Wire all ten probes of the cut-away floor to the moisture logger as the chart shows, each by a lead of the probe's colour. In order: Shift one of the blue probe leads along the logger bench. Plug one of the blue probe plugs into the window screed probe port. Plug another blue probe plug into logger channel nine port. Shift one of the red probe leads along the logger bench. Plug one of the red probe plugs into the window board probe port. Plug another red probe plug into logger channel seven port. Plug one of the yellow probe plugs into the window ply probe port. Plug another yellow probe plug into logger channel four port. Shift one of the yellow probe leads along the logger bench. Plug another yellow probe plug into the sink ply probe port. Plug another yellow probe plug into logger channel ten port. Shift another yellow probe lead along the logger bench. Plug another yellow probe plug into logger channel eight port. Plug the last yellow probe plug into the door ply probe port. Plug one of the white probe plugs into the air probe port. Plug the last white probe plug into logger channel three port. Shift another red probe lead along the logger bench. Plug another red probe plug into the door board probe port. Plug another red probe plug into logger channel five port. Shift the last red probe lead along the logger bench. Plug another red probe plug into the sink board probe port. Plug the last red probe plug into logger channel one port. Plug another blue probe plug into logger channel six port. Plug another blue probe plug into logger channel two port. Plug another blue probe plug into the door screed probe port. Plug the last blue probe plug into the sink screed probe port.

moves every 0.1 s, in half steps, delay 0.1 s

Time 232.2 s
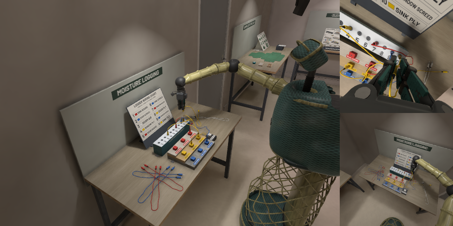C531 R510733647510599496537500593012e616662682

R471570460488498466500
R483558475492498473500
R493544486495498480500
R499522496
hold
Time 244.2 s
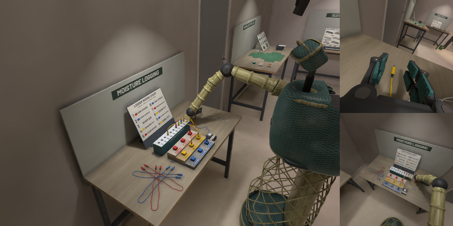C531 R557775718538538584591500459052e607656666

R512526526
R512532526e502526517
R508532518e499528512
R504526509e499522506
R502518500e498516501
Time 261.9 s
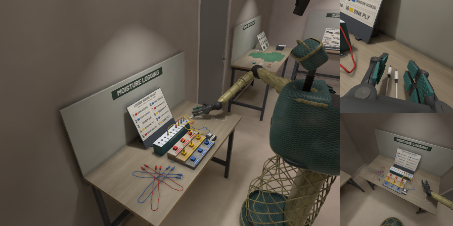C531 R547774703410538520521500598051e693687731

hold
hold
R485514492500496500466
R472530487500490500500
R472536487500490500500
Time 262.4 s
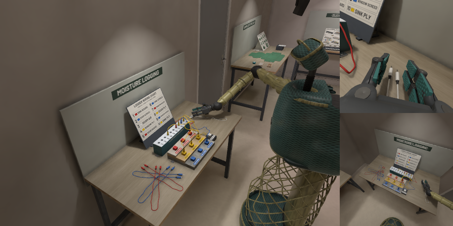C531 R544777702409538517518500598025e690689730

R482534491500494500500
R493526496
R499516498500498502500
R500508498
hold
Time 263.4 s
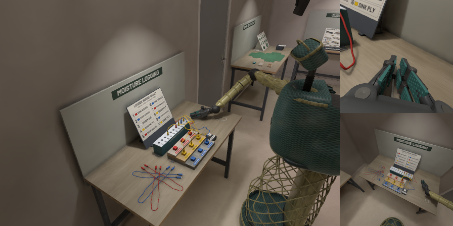C531 R542784701408537513515501599012e687694730

hold
hold
R500478498
R501454496500498498500
R501432496501484496500
R500422492501466494500
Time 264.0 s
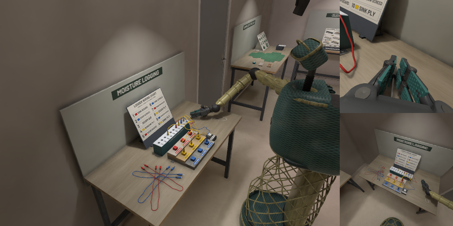C531 R542777700408538511512500599012e690688731

R500420490500454492500
R500424490500450490500
R501424488503446486500
R501424486504446484500
R503420478506446483500e493450494
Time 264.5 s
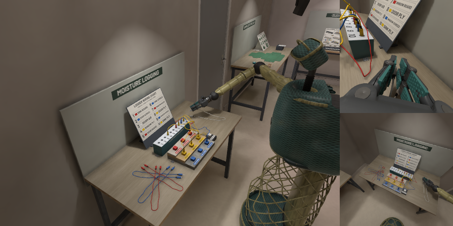C531 R542756698415546473469499595012e697675731

R506422468510448484500
R508430457512448482500
R514438444515450481500
R519450431519452480500e454438478
R522458417521452480500e446440475
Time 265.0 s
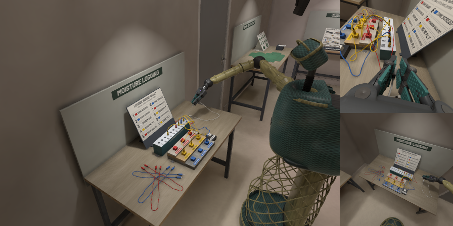C531 R545738687444562445429499571012e689660728

R526472410525454481500e440436469
R527482406529454482500e437432462
R530488402533456483500e433428455
R532494401535460484500
R533500399538462487500
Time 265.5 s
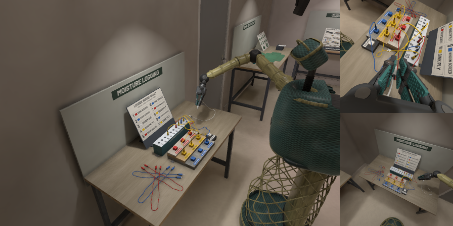C531 R552732663479583448407499536012e673641718

R535508399540464489500e429412427
R534514401543468492500e428414417
R534520403545472494500e425412403
R534530410546474497500e423414393
R533538415546476499500e420430388
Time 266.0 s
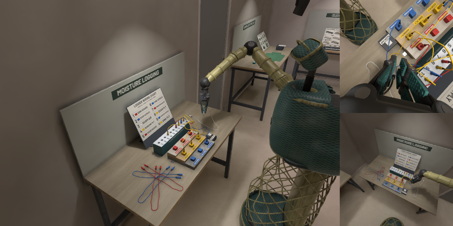C531 R561735636498598480400499505012e653617694

R530546429543480500500e421442384
R524550442538484503500e423448374
R520556453538486503500e424458364
R515560463538488505500e424472356
R511560470535490507500e429484359
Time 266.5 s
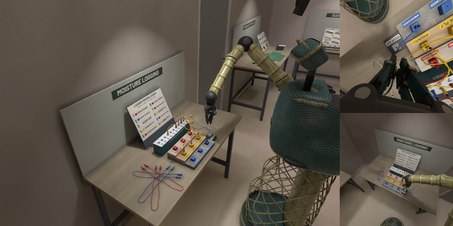C531 R568749620498598519401500488012e631605659

R509552480530492505500e440496381
R507538489522496503500
R503520497510498502500
hold
R502498500500500500500
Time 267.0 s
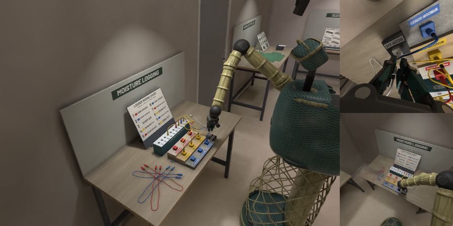C531 R569760616493592538401500483012e621605640

R500498500
hold
R501502496
R506510491
R510518486
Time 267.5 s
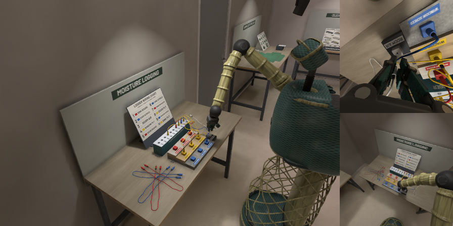C531 R569760616493592538401500483012e620606639

R511522482
R508524483500500498500e484516488
R506524491e485518494
R502520499e486514497
R498510500e492508498
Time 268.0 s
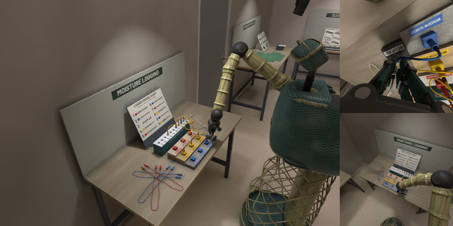C531 R571766613494592538402501483012e616609636

R494504499e498504501
R494502501
R493500502
R494498501
R496498499
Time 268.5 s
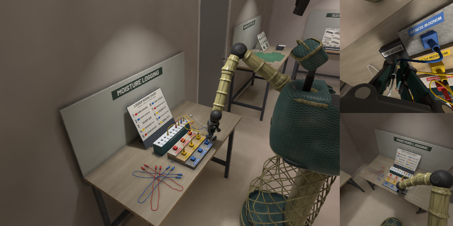C531 R570767613494592538401501483012e615610636

hold
hold
R502498500
R502496499
R502496499
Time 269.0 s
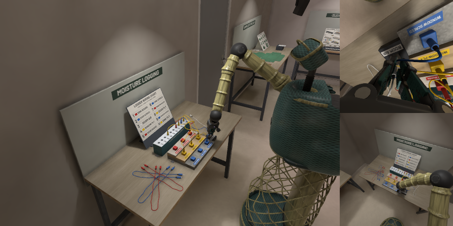C531 R570767613494592538401501483012e615610636

R502500499
R502504500
R502506500
R500508500
R500508498
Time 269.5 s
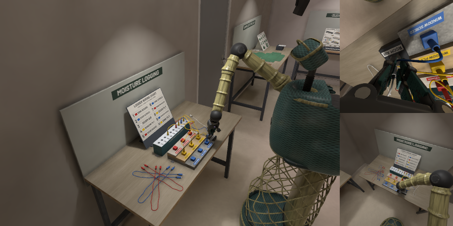C531 R570767613494592539401501483012e615610635

hold
hold
R500500500
R500492500
R500492498
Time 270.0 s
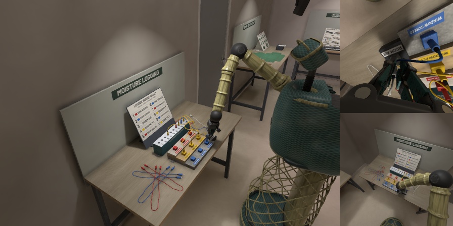C531 R570767613494592538402501483012e615610635

R501496496
R501502496
R500506498
R500506500e495506503
R500504500e497506505
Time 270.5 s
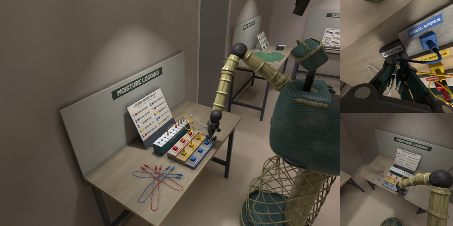C531 R570768612494592538401501483012e615610635

R500502500
hold
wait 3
R500502502
hold
hold
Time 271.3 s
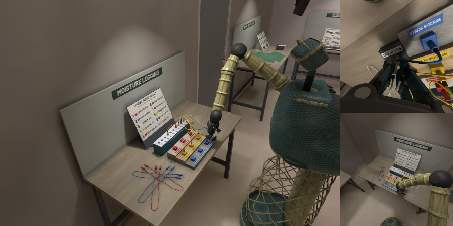C531 R570768612494592538401501483012e615611636

R500508502
R500512502
R500514500
R500516500
R500516500
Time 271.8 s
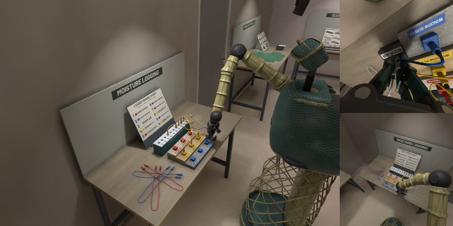C531 R570770612494592539401501483012e614612634

R500518500
R500522502
R500522502
hold
R500516502
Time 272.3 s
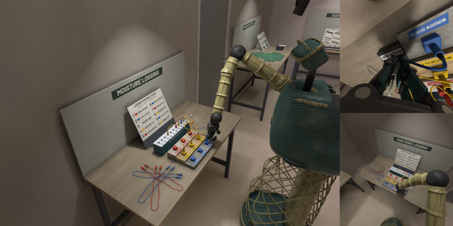C531 R570771612494591540401501483012e612613632

hold
hold
hold
hold
R500508502
R500500502e505502522
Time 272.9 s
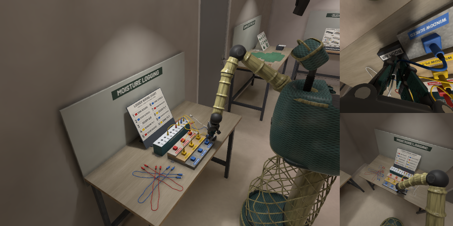C531 R570771612494592540401501483012e612613632

hold
R500500502498500501515
hold
hold
hold
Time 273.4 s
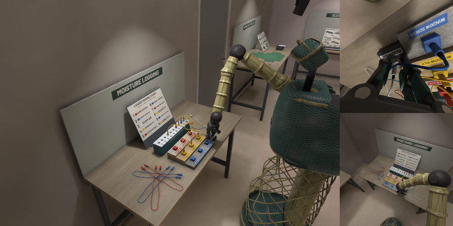C531 R570771613493592538401500483027e613613635

R500496498
R501476494
R502452492500502500500
R498428493492514498500e541464543
R492412500484528496500e553468579
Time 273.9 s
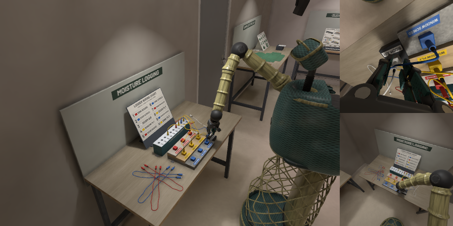C531 R570761611495593536401500487027e619607638

R487408513476538498500e563474598
R480410524473546500525e566482602
R477414534471548501500e570490603
R475420545472548504500e572496602
R473434561471550507500e571504599
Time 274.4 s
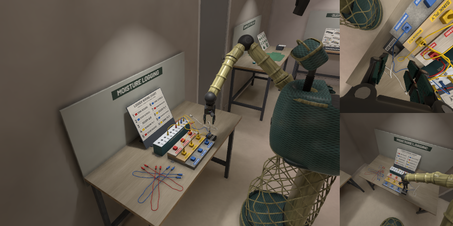C531 R565737618504599513404500528052e638602664

R469448577473550510500e570512595
R467460585474548512500e567516588
R469470587476548515500e565518580
R471478588477548517500e562514567
R470484589479548518500e554492532
